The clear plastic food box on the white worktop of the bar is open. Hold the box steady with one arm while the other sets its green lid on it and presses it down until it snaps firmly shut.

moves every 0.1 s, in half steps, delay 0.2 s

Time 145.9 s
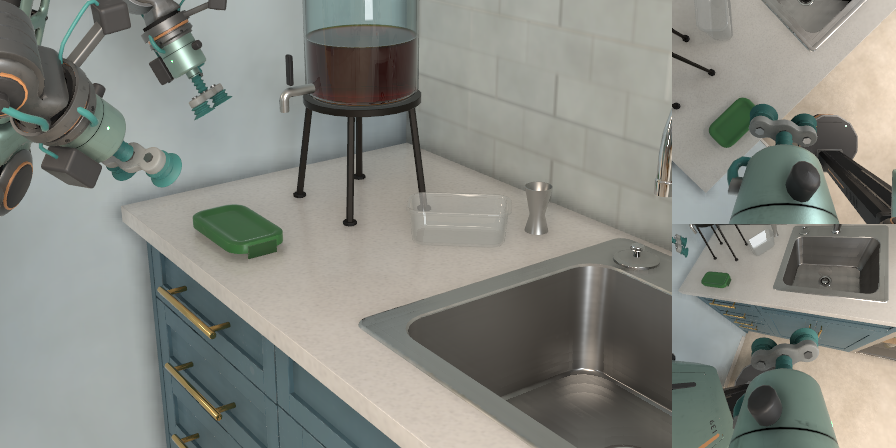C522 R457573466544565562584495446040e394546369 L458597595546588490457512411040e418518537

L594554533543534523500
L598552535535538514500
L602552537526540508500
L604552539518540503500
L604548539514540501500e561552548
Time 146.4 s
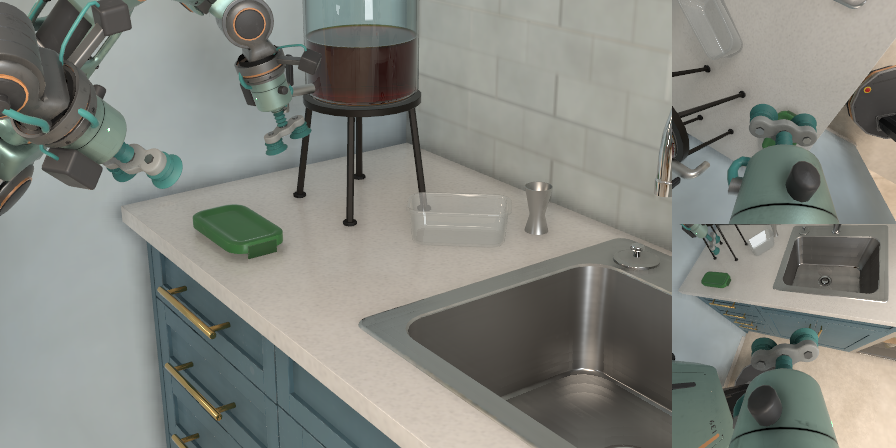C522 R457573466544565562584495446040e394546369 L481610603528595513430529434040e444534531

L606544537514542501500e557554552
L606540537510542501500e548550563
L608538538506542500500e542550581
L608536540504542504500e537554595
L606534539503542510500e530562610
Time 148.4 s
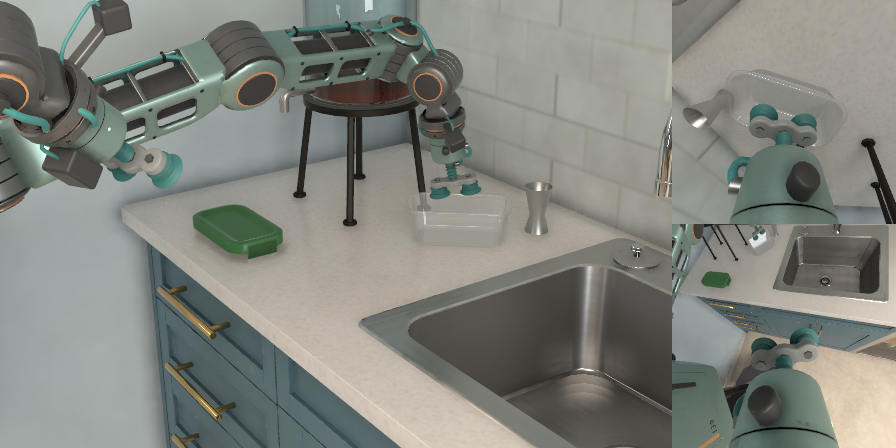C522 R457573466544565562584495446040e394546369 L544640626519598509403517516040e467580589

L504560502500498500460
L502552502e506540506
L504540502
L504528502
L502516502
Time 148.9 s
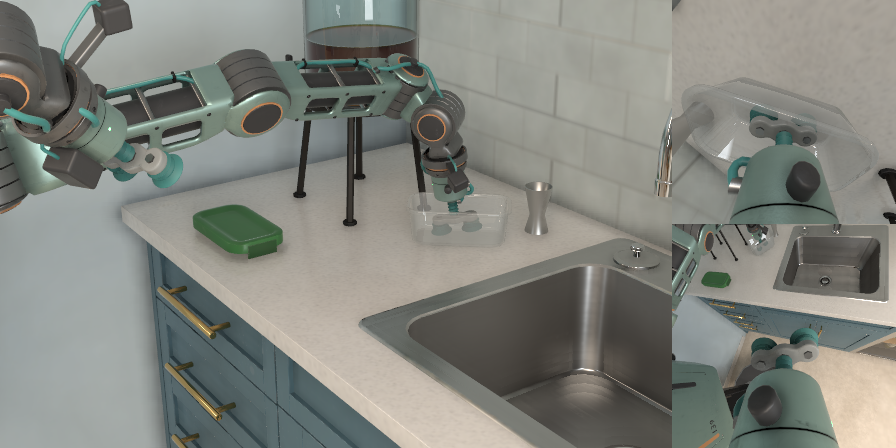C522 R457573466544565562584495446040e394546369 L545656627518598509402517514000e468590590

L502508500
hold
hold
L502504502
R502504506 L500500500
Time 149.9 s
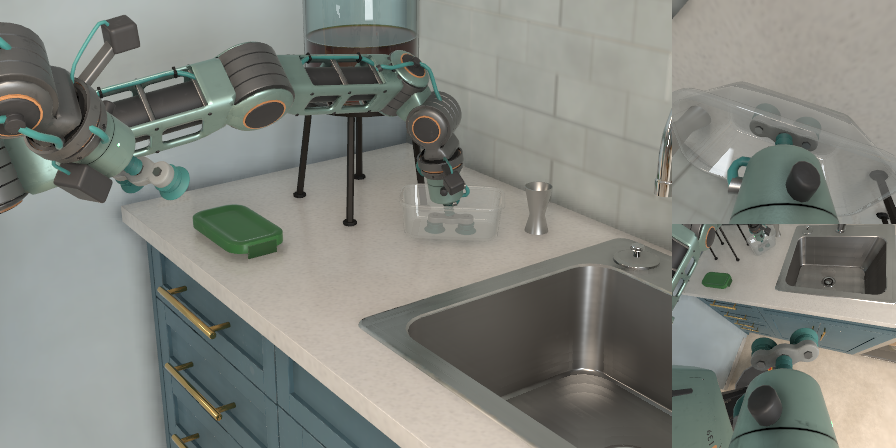C522 R458577471544564563584495446040e398546371 L543655625518598509402517514000e470586584

R511580573508496497500 L423480426496436504500
R511580575506496496500 L421490424498434504500e488448383
R511580575506498496500 L421496424500434504500
R511580573508498497500e580544558 L423500422500434504500
R511580573508498497500e578554558 L423506422502434504500
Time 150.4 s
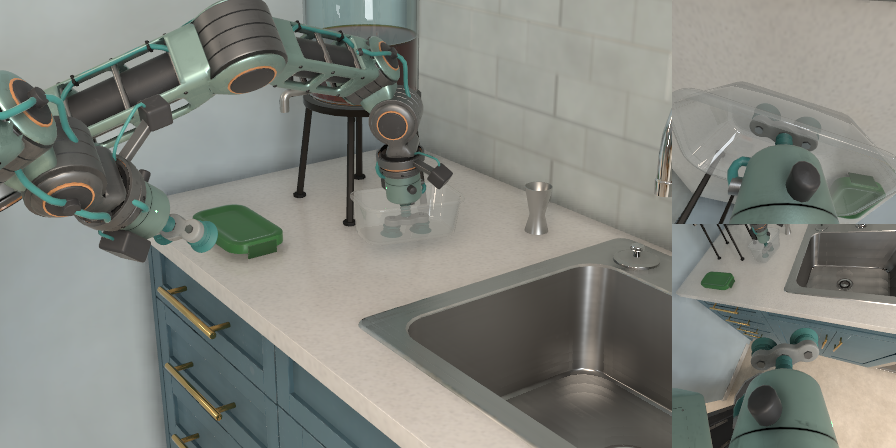C522 R461598489543560567586497448040e416550382 L524647607510599512408514463000e470565552

R513580573508498499500 L423514424504434504500
R513580575508498499500 L423522426504436502500
R515578575506498496500 L434530437504458502500e474484442
R515578575506498496500 L449534452502482502500e480484467
R517580577508498497500 L468536468e489488487
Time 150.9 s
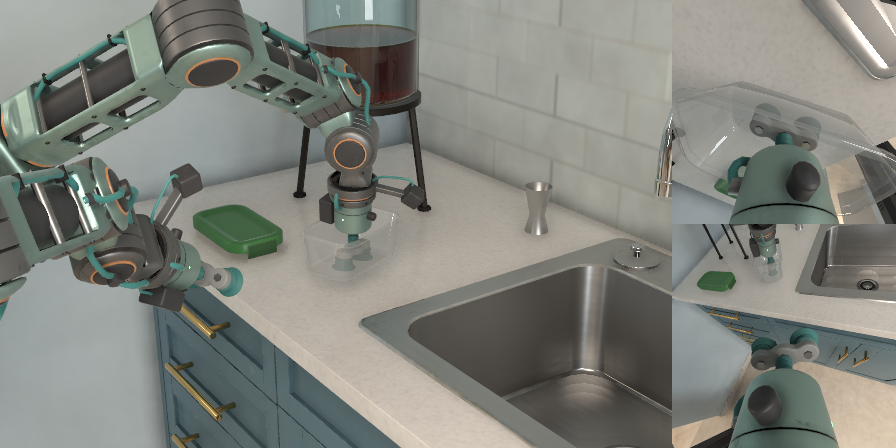C522 R465622511542554572587499450040e436563399 L502651585499599515448513415000e463557529

R519576577508498497500 L483532483e496498496
R519566570506498496500 L492522493502500500500
R518554559506498498500 L496514498502500500530
R517540545504498498500
R516528533 L498508498500500502500
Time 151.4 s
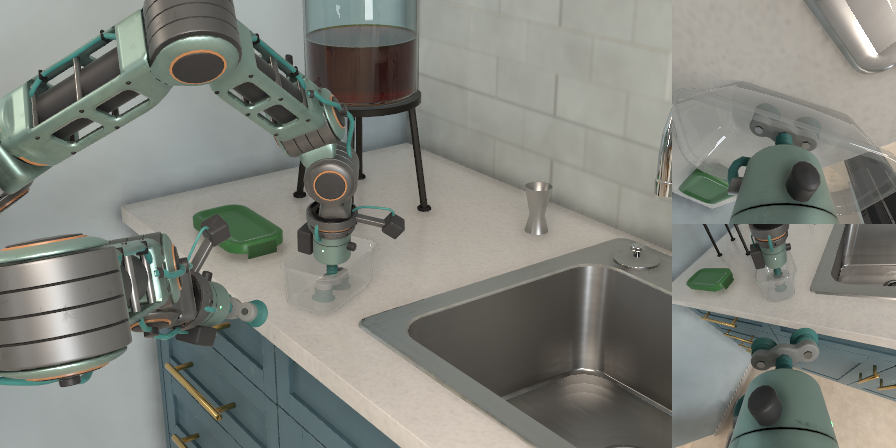C522 R469640529542549576588500452040e448583417 L496658579498599516452513413000e460555525

R511516519502500498500
hold
hold
hold
hold
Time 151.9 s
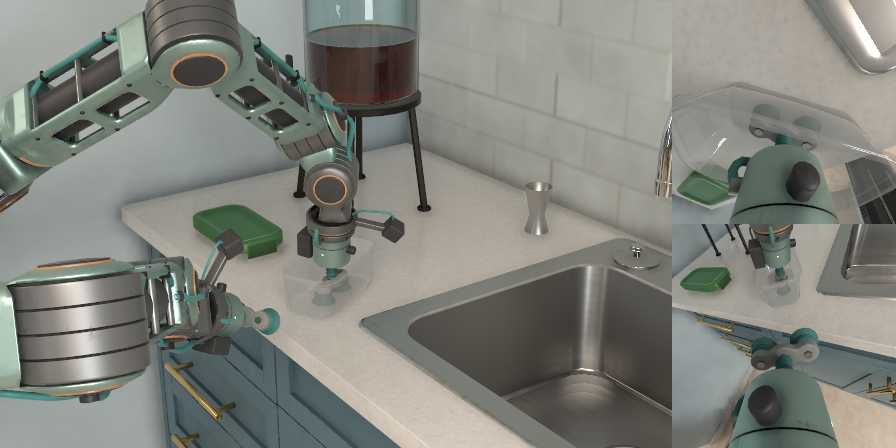C522 R472647537542547578588500453040e450590423 L496659579498599516452513413040e461556525

R505500508 L500472498e483468511
R509502515 L500436494e465444510
R511502521 L500406496e449430506
R514502525 L498392500500504500500e439426512
R516504525 L493400510500518498500e443436510
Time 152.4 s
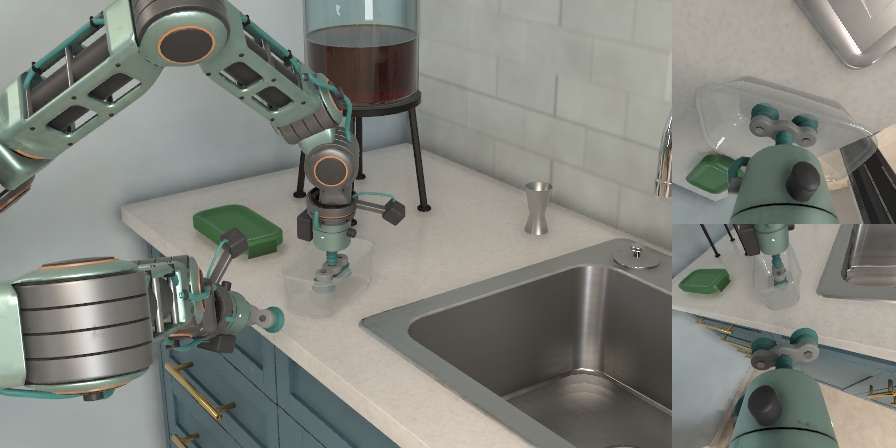C522 R473647539542547578588500452040e450591425 L496650578498599516452513413040e457550526

R516504525 L484420523498536496500e454454503
R518506525 L471450536499550492500
R516506527 L461474547499558486500
R514506523 L454490555503562482500
R511506521 L452496557507564484500
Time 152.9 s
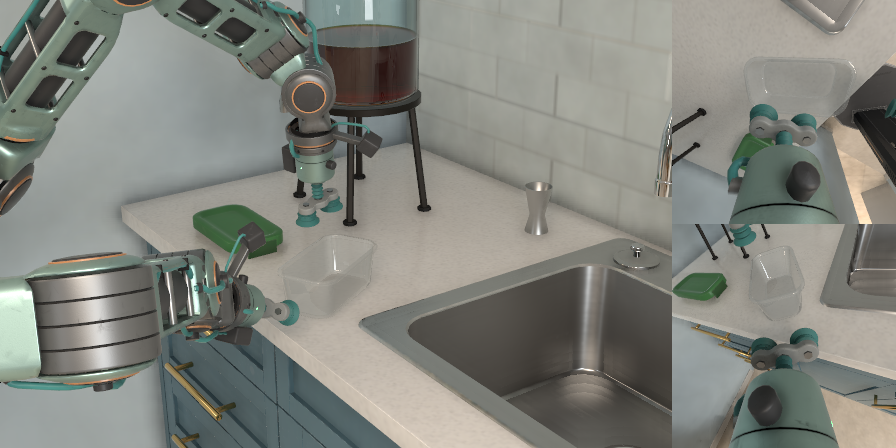C522 R478648546542547578588500453040e451593431 L491629583508599515430516431040e444535528

R507506515 L452500559513562491500
R505504508 L452502557518562499500
R504502504 L452506557520562507500e510502529
L452508557519560511500e514506531
L454510559519560513500e516506535
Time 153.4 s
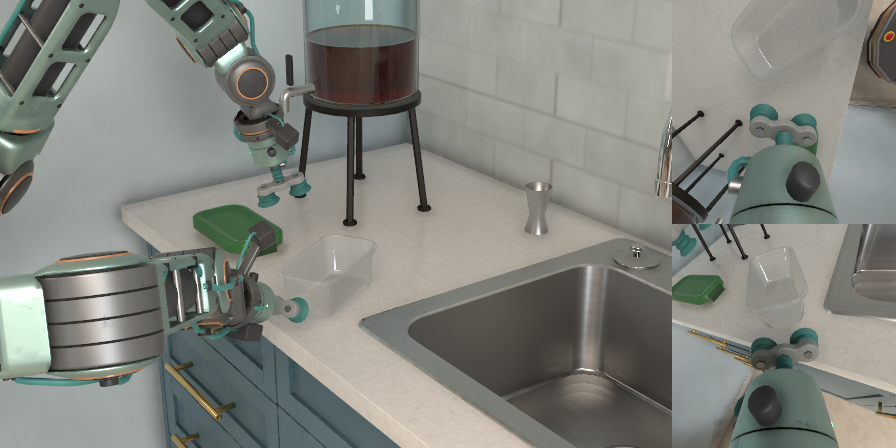C522 R480649550542547578588500453040e451595436 L479629598524596514406527477040e440530536

L452512559519562515500
L454514557515560519500
L454516555512560523500
L456520555508560523500
L458524553504560522500
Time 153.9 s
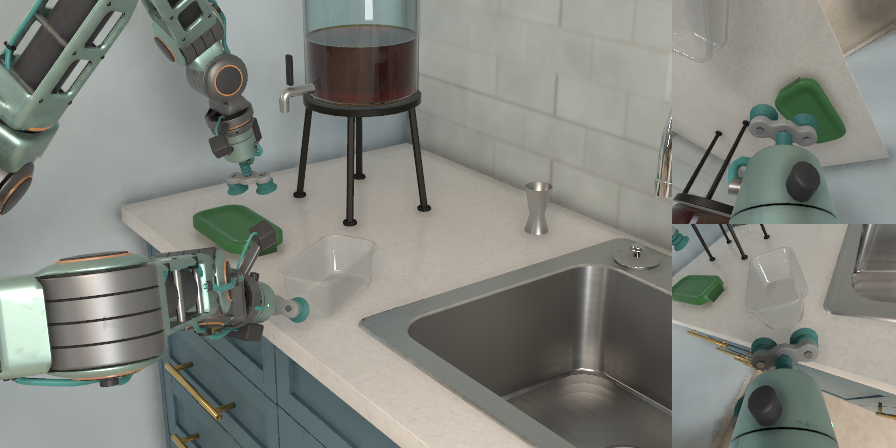C522 R480649550542547578588500452040e451595437 L465632615519597517409511540040e444532547

L467526548501554518500
L473528538499546514500e521526550
L484528523501536508500
L493524512502524504500
L498512504502514500500
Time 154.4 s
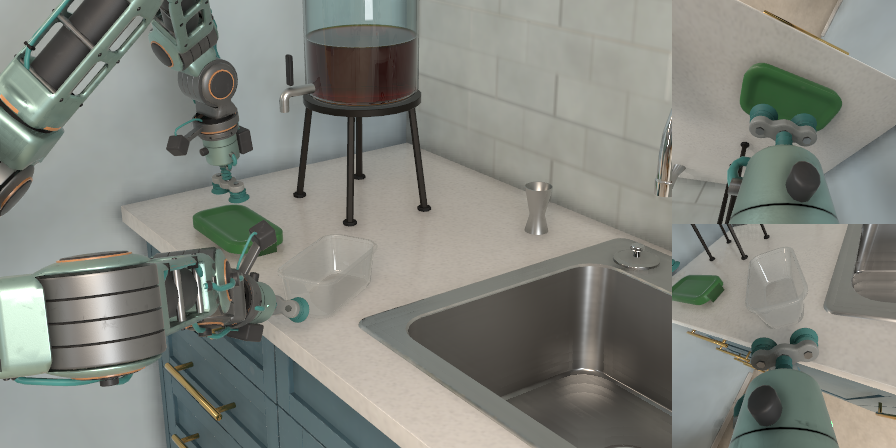C522 R480650550542547578588500452040e451595437 L455639627510599512439497579040e449537562

L498504502500504500500
L498500500500500500500
hold
R502502502 L502502500
R507508513 L503514508
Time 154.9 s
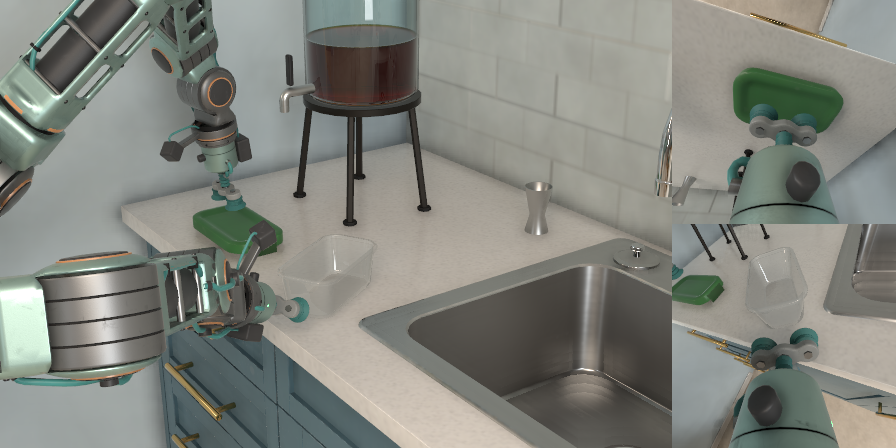C522 R480649550542547578588500452040e451595437 L455642628510599512446496584040e451539566

R512514525500500502500 L505530516
R516518533 L507540519500498500500
R518516535 L507542515
R516510529 L505534508
R511506519 L502528504500500500460
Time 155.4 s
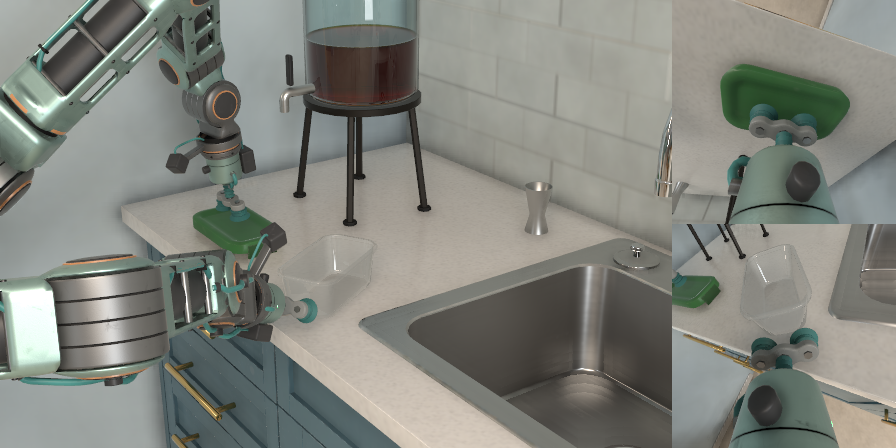C522 R483652555542547578588501453040e450598442 L456647631510599512446496584040e453543570

R505502512 L502522502
R503500508 L502516502
L500510502
hold
hold
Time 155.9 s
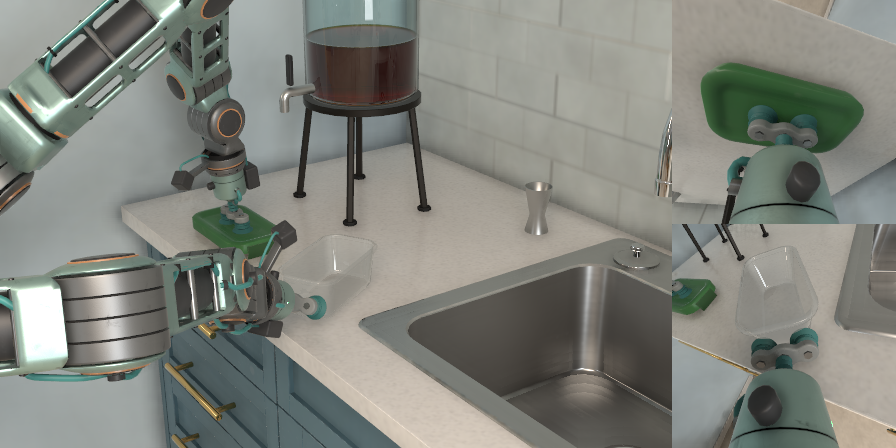C522 R485654560542547578588501452040e450600447 L457655633510599512446496584000e456548574

hold
hold
hold
L502470498504500498500
L504438494506496494500
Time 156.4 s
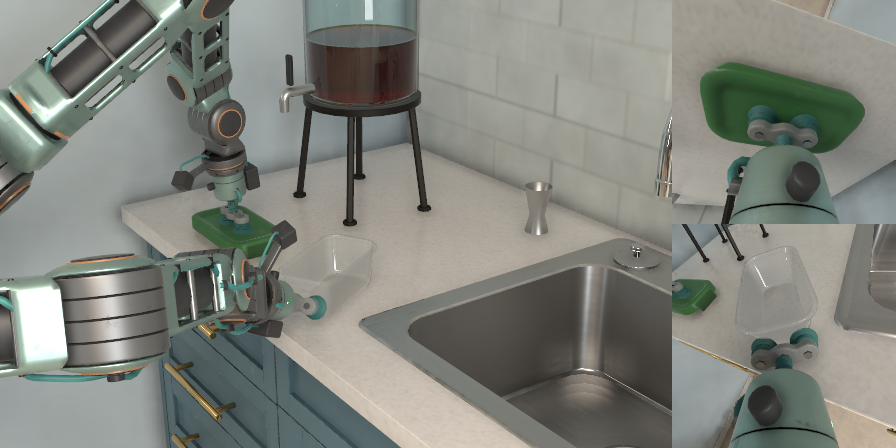C522 R485654560542547578588500452040e450600447 L457655633510599511446496584000e456548575

L509422485505474490500
L514424475503450486500e470452440
R500500500 L522432467499440482500e471458434
L531442460498438478500e469462434
L536454450494438477500
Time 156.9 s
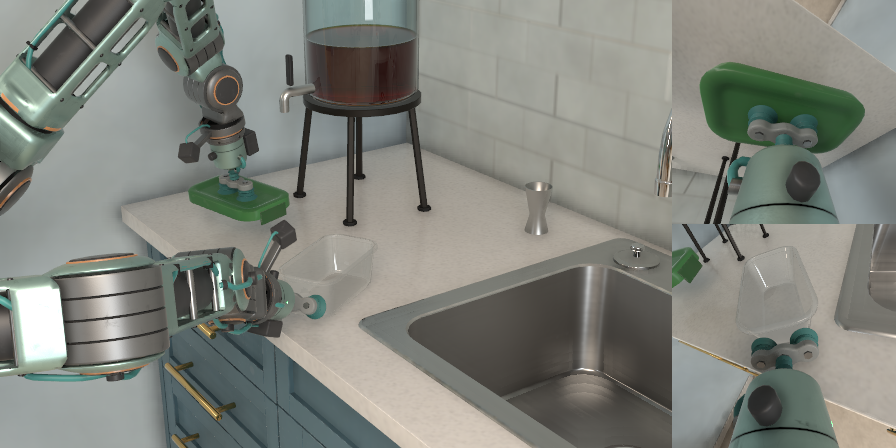C522 R485653560542547578588500452040e450600447 L459638629514598517426499568000e450538564

L538464443492438477500
L542472439487438481500
L544480437483438483500
L547490435479436485500
L545496435479436486500
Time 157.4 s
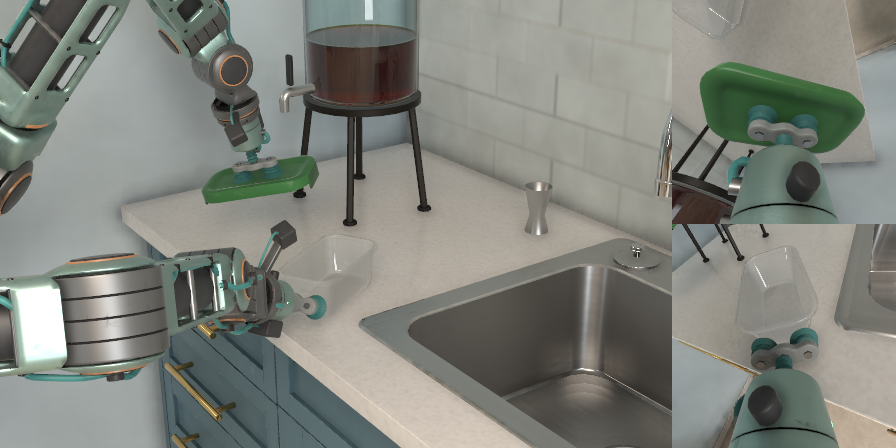C522 R485654560542547578588500452040e450600448 L470628614522596519403519515000e442530548

L544500437480438493500
L545502435480438499500e502508468
L543508437479438511500e512514475
L540512441481440521500
L540516445486440527500
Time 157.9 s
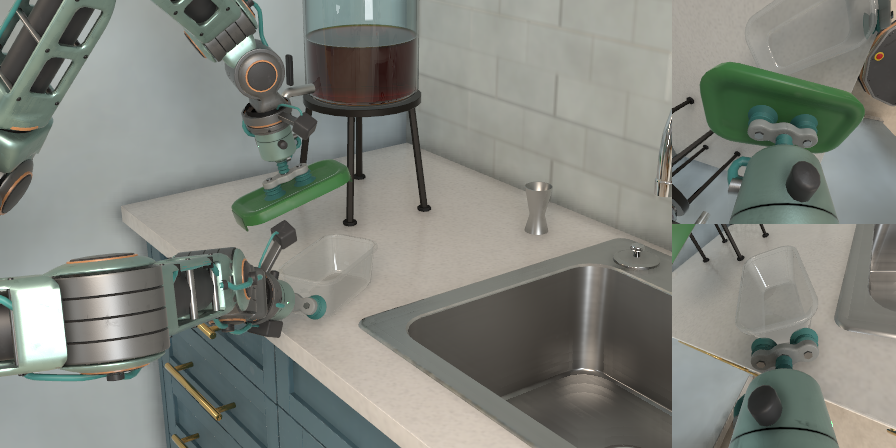C522 R485654560542547578588500452040e450600448 L482627596519597512414523454000e439529538

L538518447490442531500
L533520452494448528500
L527520462498458522500
L520526471499474516500
L514530479499490510500
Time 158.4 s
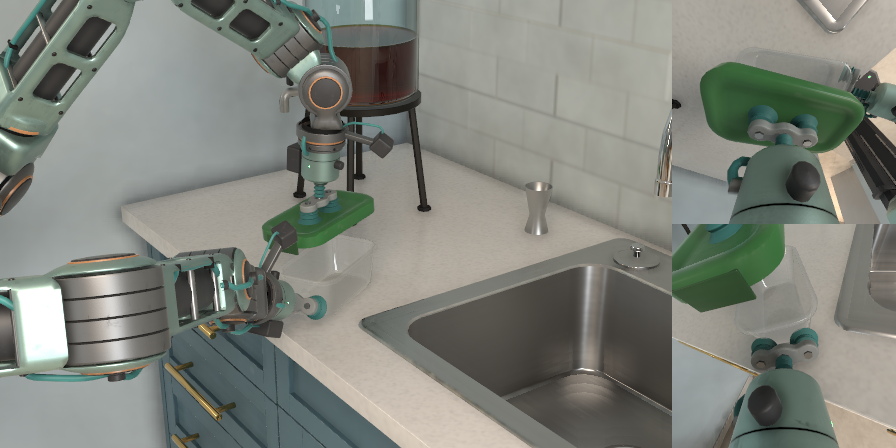C522 R486654560542547578588500452040e450600448 L491631583494600505443500418000e445534539

L507520488
L502506496500500502500
hold
hold
L498500506496500502500
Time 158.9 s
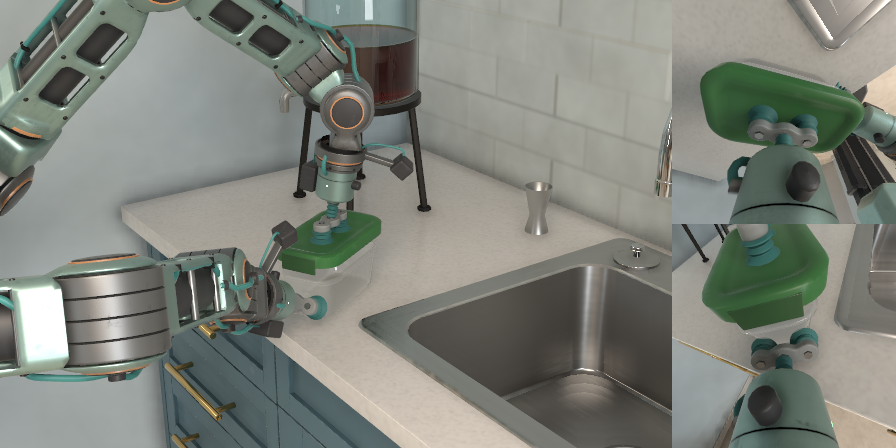C522 R486654560542547578588500452040e450600448 L495636578485599503453496412000e450538541

L499502508492500501500
L499504510490500499500
L499504508490500499500
L498508504492500501500
L498514502494500502500
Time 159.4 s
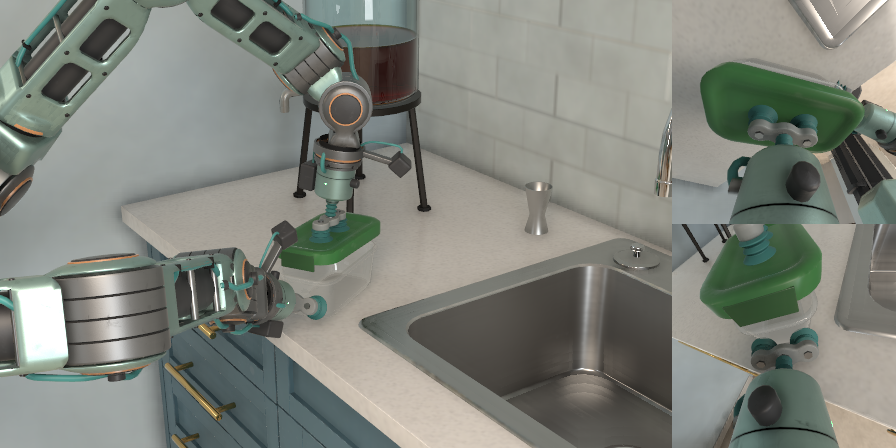C522 R486654560542547578588500452040e450600448 L494637579486599497453491412000e450537545

L500516500
L500514498
L498508496
L496504494502500500500
L496506496508500497500
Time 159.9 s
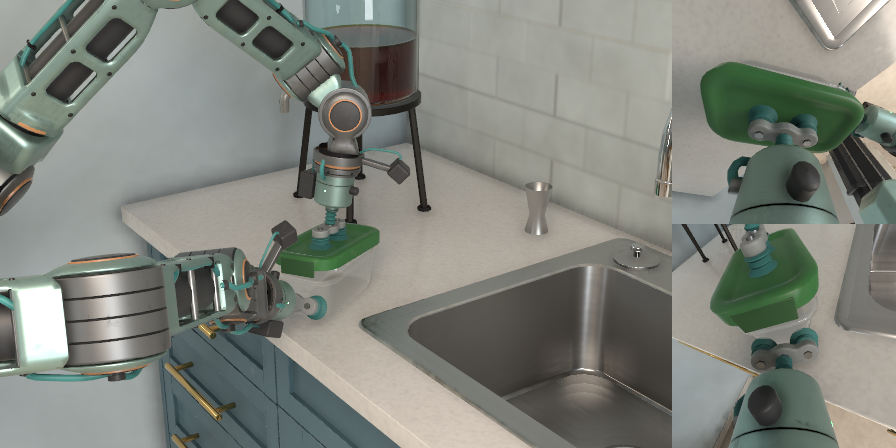C522 R486654560542547578588500452040e450600448 L494640580486599493453488413000e451538549

L498508498513500493500e499502458
L502506496510500495500e500504466
L504502496
L504504500506500506500
L502506502507500513500
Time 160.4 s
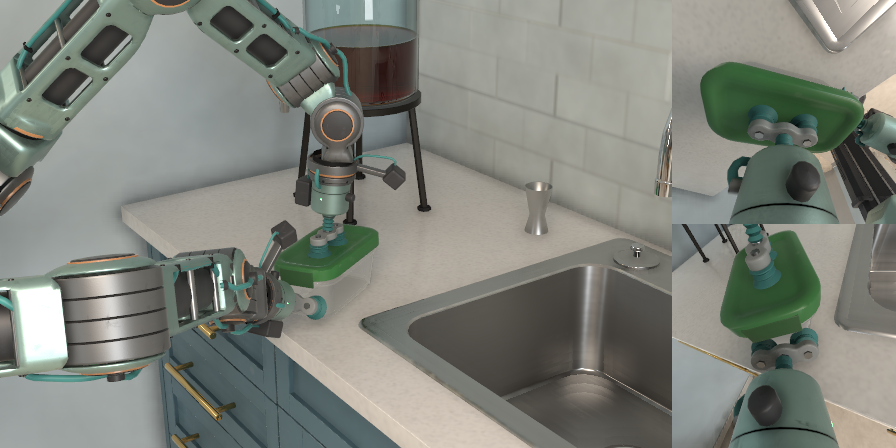C522 R486654560542547578588501452040e450600448 L494642578491600500453496412000e451539543

L500506500505500510500
L500508498
L500508500
R502500504 L500510500
L500512500
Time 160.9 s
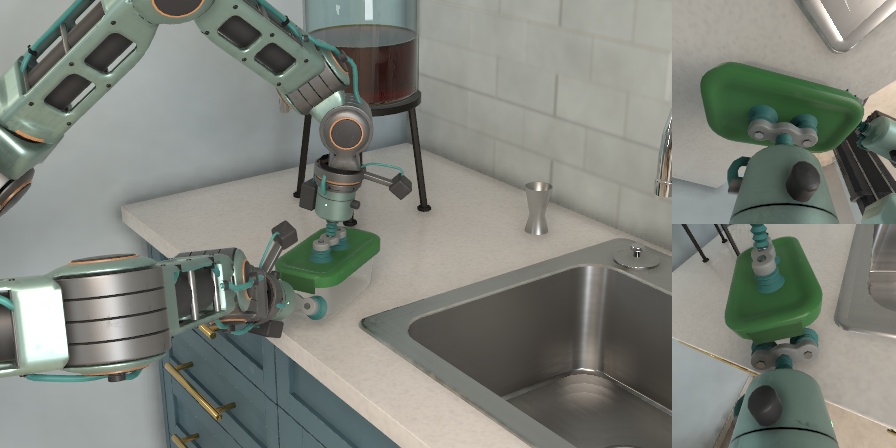C522 R486654560542547578588501452040e450600448 L495643578486599504453497412000e453541541

R502500504 L500514500
L500520500
L500524500
L500528500
L500532500
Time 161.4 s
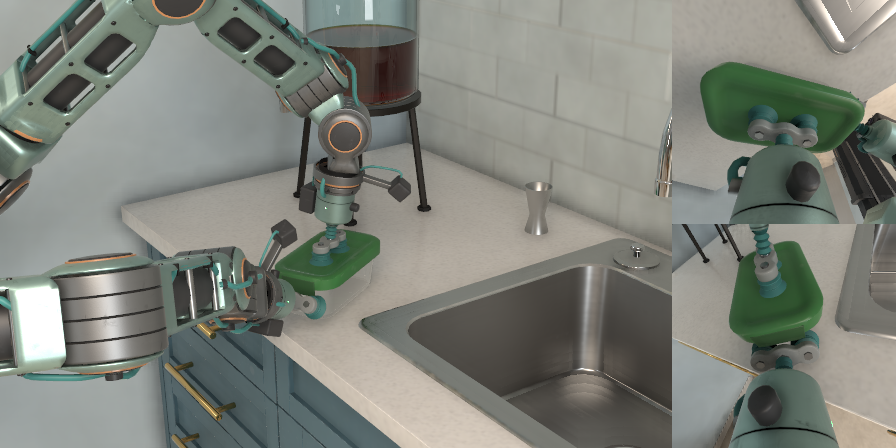C522 R485653561542547578588500452040e450600448 L495644578486599503453497412000e454542542

L500532500
L500530500
L500520500
L500510500
R506502502 L500500500
L500494500
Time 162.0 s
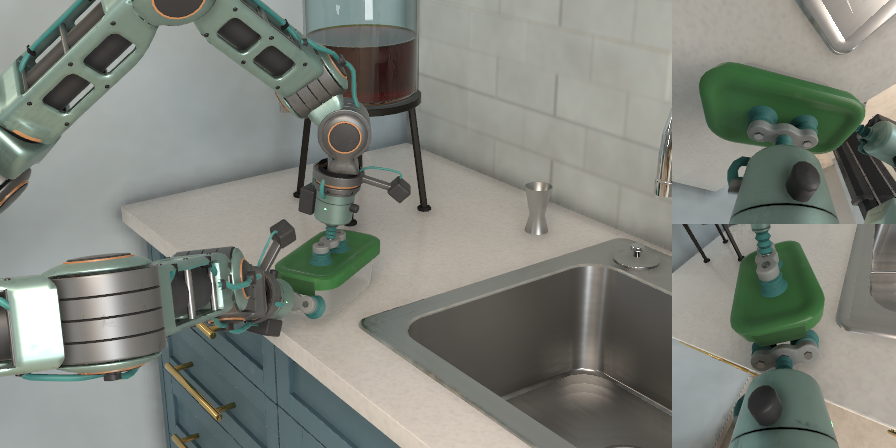C522 R485654561542547578588500453040e450600448 L495645578487599503453497412000e454542542

L500492500
hold
hold
hold
R497500492 L513480515
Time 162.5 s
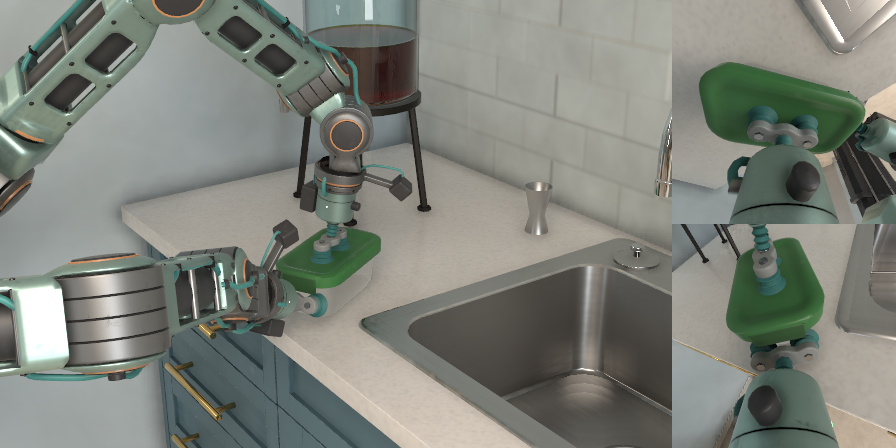C522 R486654561542547578588500452040e450600448 L495644578486599504453497412000e453541541

R489500481 L530462530500504502500e503498520
R482496469 L549462550498524500500e514512529
R477492458 L562476564498548500500
R472488446 L569486571498560498500
R468484438 L569494571498562498500
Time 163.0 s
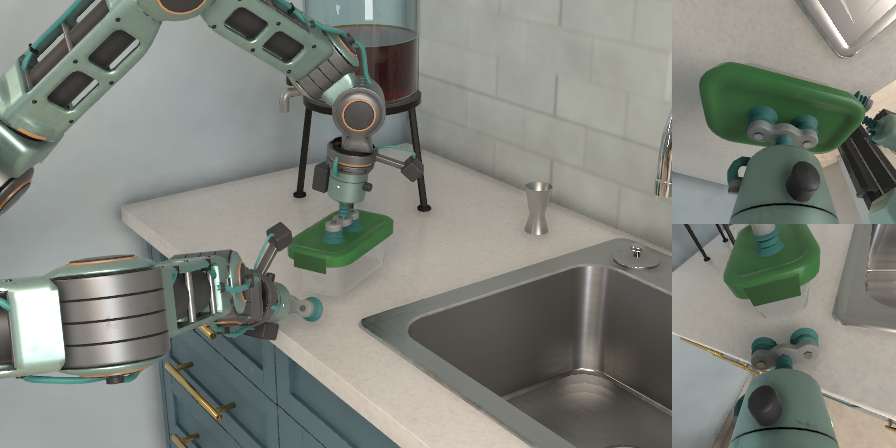C522 R484653558542547578588500452040e450599444 L499638583486599504450496413000e454542545

R464480435 L567496571500564498500
R462478435 L567498571500564498500
R464476435 L569504571502564498500
R466476438 L569508571502564500500
R472480448 L569514569502564500500
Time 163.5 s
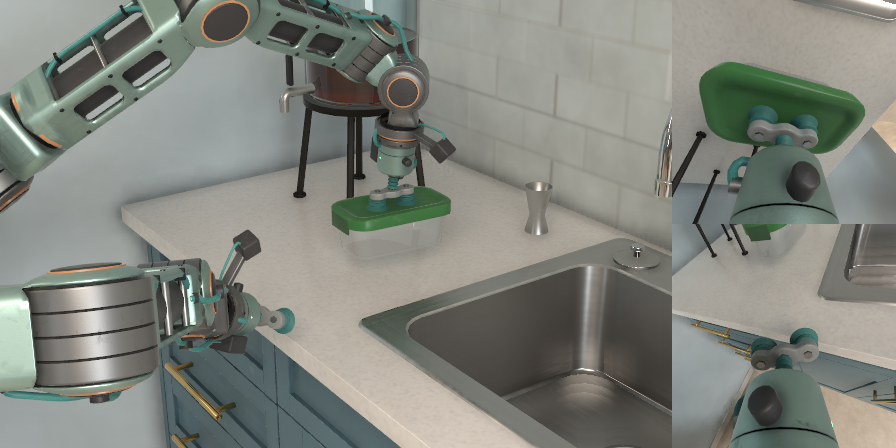C522 R475649540542547578588500452040e451593427 L519635604492599509409496459000e463553560

R479484460 L567518569502562500500
R489490479 L560524560504540500500
R496496496 L549526550504518498500
L534526534502506498500
L521524521
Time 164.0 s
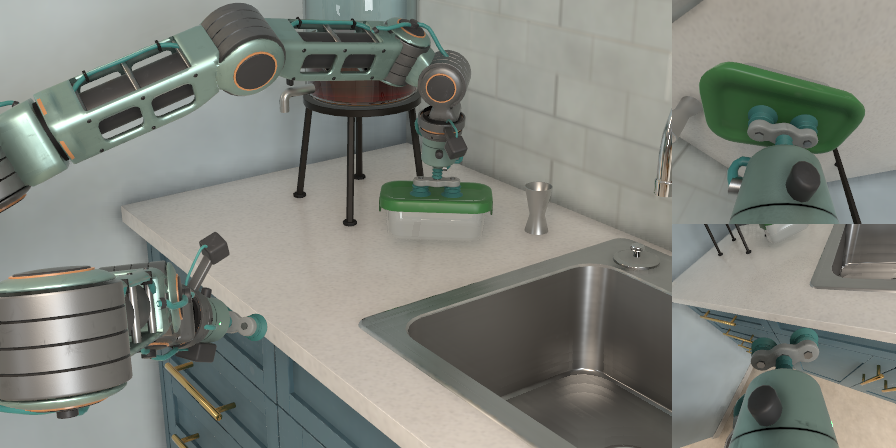C522 R468644528542547578588500452040e449588414 L537639622496599514401495511000e468576583

L511518509
L504512502
hold
hold
hold
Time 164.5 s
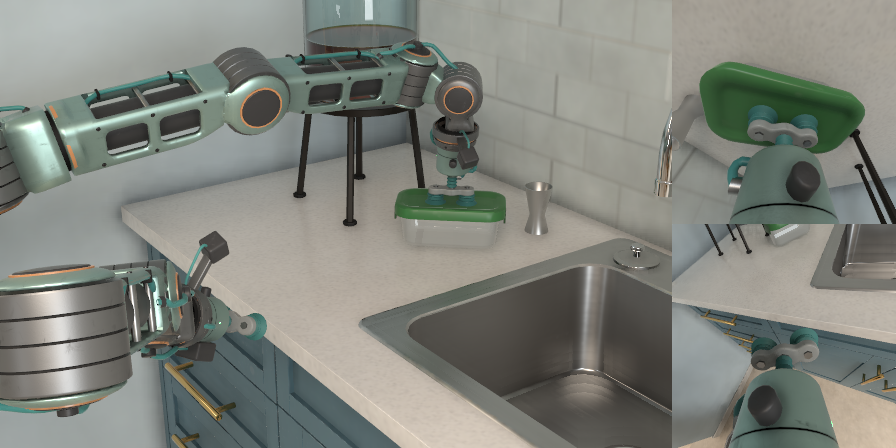C522 R468644528542547578588500452040e449588415 L542644627497599514401495514000e468589590

hold
hold
L500504500500500500530
hold
hold
hold
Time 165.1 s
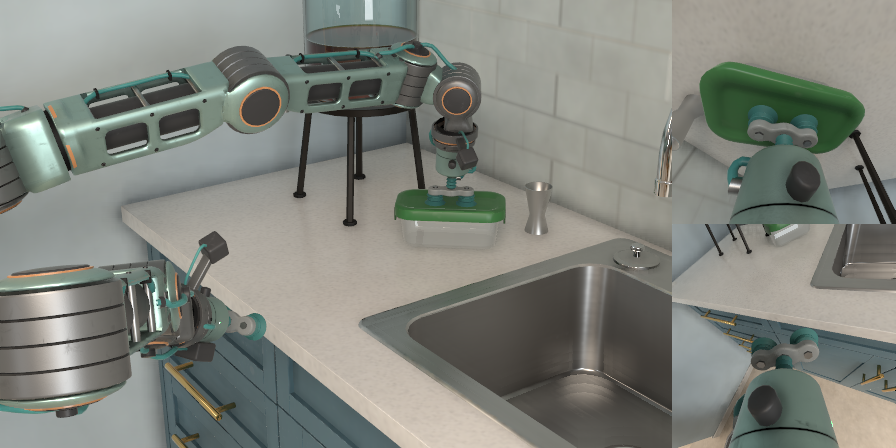C522 R468644528542547578588500452040e449588415 L541644627498599514401496513000e468589590

hold
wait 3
L500496500
L500484498
L498468494500500498500e496476498
L493452489500500494500e495450490
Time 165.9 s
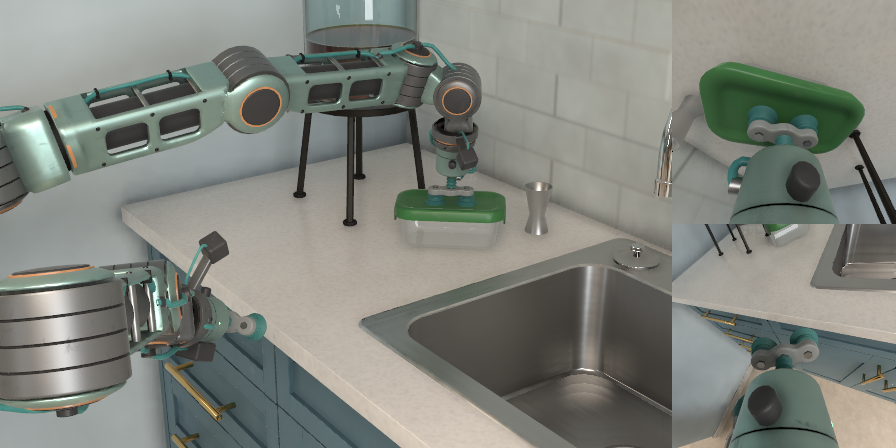C522 R468644528542547578588500452040e449588415 L541644627498599514401496514040e468588590

L481442485501502486500e492416467
L467434480502502478500e493390431
L456428477500500474500e493388401
L447428478498500472500e486402389
L449440480500500474500
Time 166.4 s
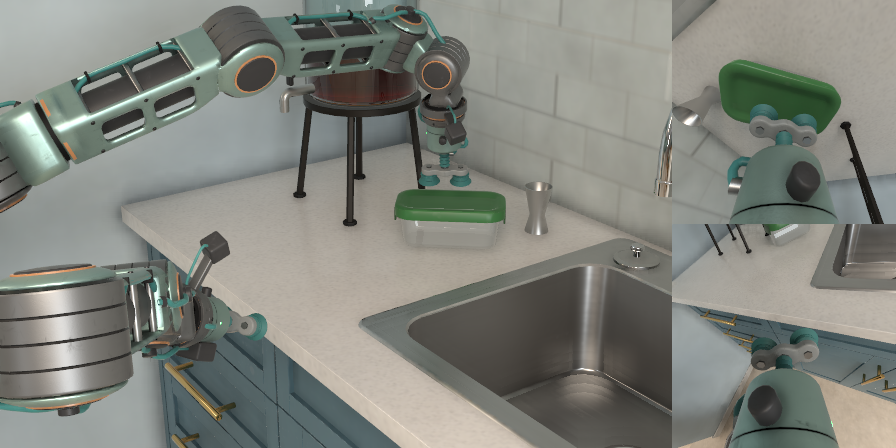C522 R468644528542547578588500452040e449588415 L538632624508598515401506515040e467571581

L457454485500500478500
L472472492499500488500
L488488499500500496500
hold
hold
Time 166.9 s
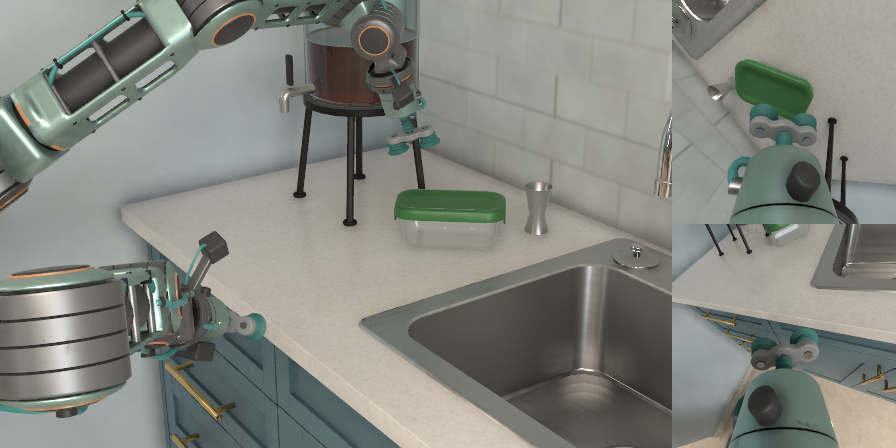C522 R468644528542547578588500453040e449588415 L526617619529594515405527515040e462552559

hold
hold
hold
hold
hold
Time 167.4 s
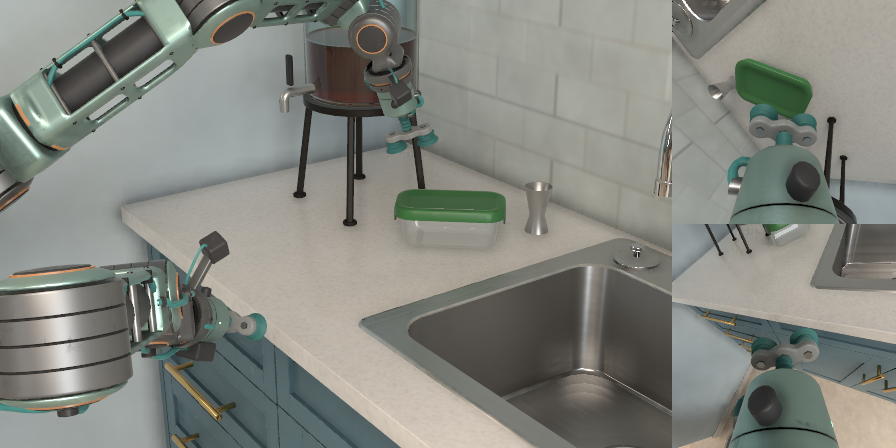C522 R468644528542547578588500452040e449588415 L526617620530594515405527515040e462552559

hold
hold
hold
hold
hold
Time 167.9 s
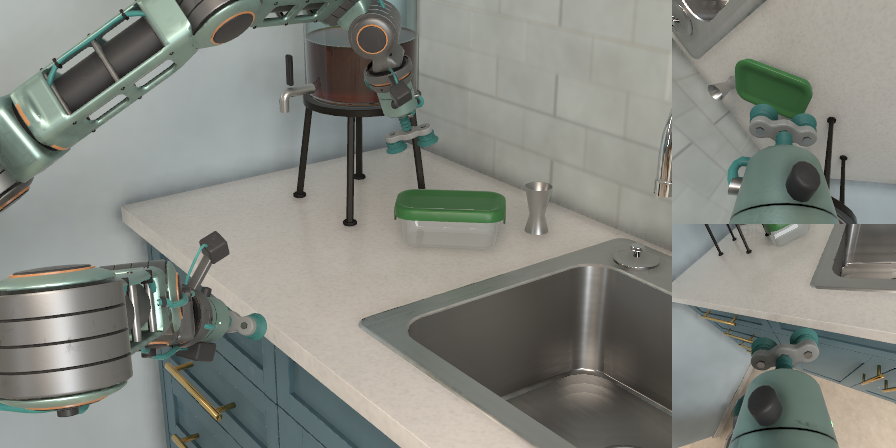C522 R468644528542547578588500452040e449588415 L526617620529594515405527515040e462552559

hold
hold
hold
hold
hold
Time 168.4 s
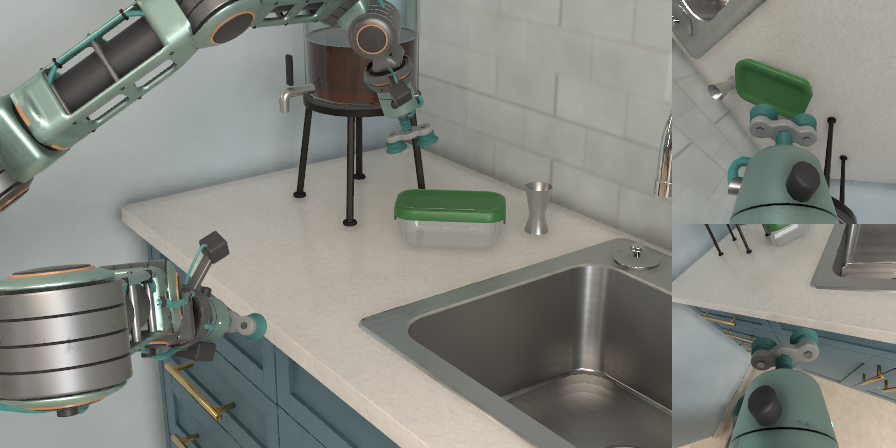C522 R468644528542547578588500452040e449588415 L526617620529594515405527515040e462552559

done
